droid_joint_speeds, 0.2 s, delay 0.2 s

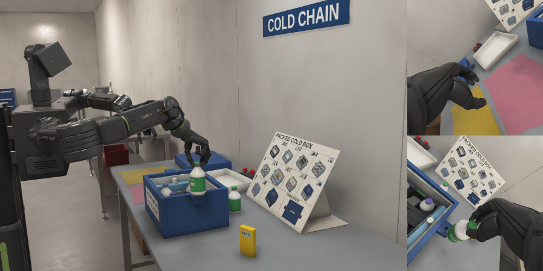R joints 119 79 -108 116 76 -67 41, 499 -343 257, 0 0 -100, 100 0 0, 14, tips 13 24 104, 20 52 105, 5 51 105, -8 35 47, -18 35 42. L joints 126 73 -122 131 67 -66 63, 462 266 223, 0 0 -100, -100 0 0, 39, tips 12 -14 105, 20 -65 105, 5 -66 105, -8 -34 55, -18 -33 50. Torso joints 724. Base. Camera 129 -1454 563, 33 93 -18, 94 -34 -4

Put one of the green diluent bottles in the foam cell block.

[0.06, -0.29, -0.04, 0.29, -0.10, -0.10, 0.59, 1.00, 0.000, 0.000, 0.000, 0.000, 0.000, 0.000, 0.000, 0.000, 0.000, 0.000, 0.000, 0.000, 0.000, 0.000, 0.000, 0.00, 0.00, 0.00, 0.00, 0.00, 0.00, 0.00, 0.52, 0.000, 0.000, 0.000, 0.000, 0.000, 0.000, 0.000, 0.000, 0.000, 0.000, 0.000, 0.000, 0.000, 0.000, 0.000, 0.000, 0.000, 0.000, 0.00]
